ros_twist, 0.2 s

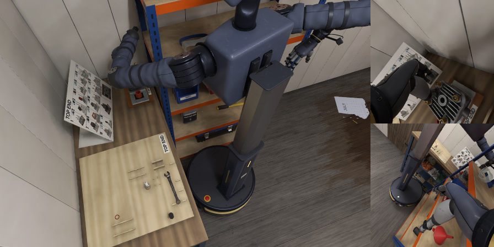R 18 -466 242, 0 0 -100, 13 99 0, 96, tips 15 -12 123, 21 106 124, 4 106 125, -13 107 122, -28 104 102. L 653 270 214, 0 1 -100, -73 -69 0, 18, tips 15 -23 124, 15 -70 126, 6 -43 75, -10 -40 67, -22 -39 60. Base. Camera -420 559 1135, 47 -30 -83, -58 -81 -4

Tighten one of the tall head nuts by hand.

right_twist: {linear: {x: 0.000, y: 0.000, z: 0.000}, angular: {x: 0.00, y: 0.00, z: 0.00}}
right_gripper: {position: 0.096}
right_thumb: {thumb_x: 0.000, thumb_y: 0.000, thumb_z: 0.000}
right_index: {index_x: 0.000, index_y: 0.000, index_z: 0.000}
right_middle: {middle_x: 0.000, middle_y: 0.000, middle_z: 0.000}
right_ring: {ring_x: 0.000, ring_y: 0.000, ring_z: 0.000}
right_little: {little_x: 0.000, little_y: 0.000, little_z: 0.000}
left_twist: {linear: {x: 0.003, y: 0.002, z: -0.010}, angular: {x: 0.01, y: 0.01, z: -0.65}}
left_gripper: {position: 0.019}
left_thumb: {thumb_x: 0.000, thumb_y: 0.000, thumb_z: 0.000}
left_index: {index_x: 0.000, index_y: 0.000, index_z: 0.000}
left_middle: {middle_x: 0.000, middle_y: 0.000, middle_z: 0.000}
left_ring: {ring_x: 0.000, ring_y: 0.000, ring_z: 0.000}
left_little: {little_x: 0.000, little_y: 0.000, little_z: 0.000}
cmd_vel: {linear: {x: 0.000, y: 0.000}, angular: {z: 0.00}}
